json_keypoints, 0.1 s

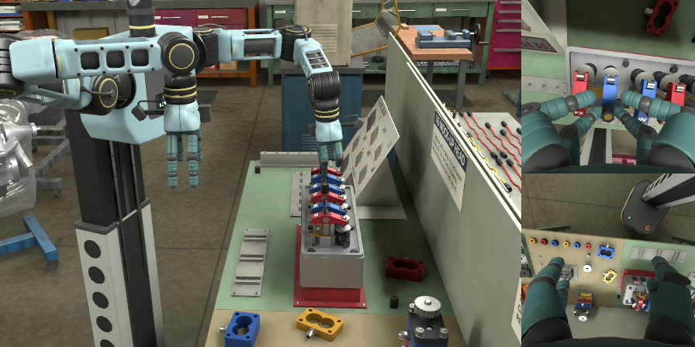R 331 -290 399, 0 0 -100, -44 90 0, 112, tips 19 -66 131, 19 66 131, -19 66 131, -19 -66 131. L 468 186 234, 7 4 -100, 44 -90 -1, 26, tips 19 21 109, 19 -21 109, -19 -14 132, -19 14 131. Base. Camera 896 -1171 831, -39 83 -40, 91 41 -2
{"right": {"points": [330.9, -290.5, 519.2, 359.8, -349.5, 399.1, 301.7, -231.3, 399.3], "thumb": [18.6, -65.9, 131.1], "index": [18.6, 65.7, 131.2], "middle": [-18.6, 65.7, 131.2], "ring": [-18.6, -65.7, 131.2]}, "left": {"points": [459.6, 180.7, 353.7, 478.4, 164.9, 234.0, 458.2, 206.3, 234.2], "thumb": [18.6, 21.3, 109.4], "index": [18.6, -21.0, 109.2], "middle": [-18.6, -14.1, 131.7], "ring": [-18.6, 14.5, 131.5]}, "base": [0.0, 0.0, 0.000]}

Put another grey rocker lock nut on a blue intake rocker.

{"right": {"points": [330.4, -290.9, 518.9, 359.3, -349.7, 398.7, 301.1, -231.6, 399.0], "thumb": [18.6, -65.8, 131.2]}, "left": {"points": [458.7, 176.1, 353.1, 462.9, 150.8, 233.6, 474.6, 195.6, 233.5], "thumb": [18.6, 21.4, 109.5], "index": [18.6, -20.4, 109.1], "middle": [-18.6, -3.2, 127.7], "ring": [-18.6, 2.6, 126.8]}, "base": [0.0, -0.1, 0.000]}
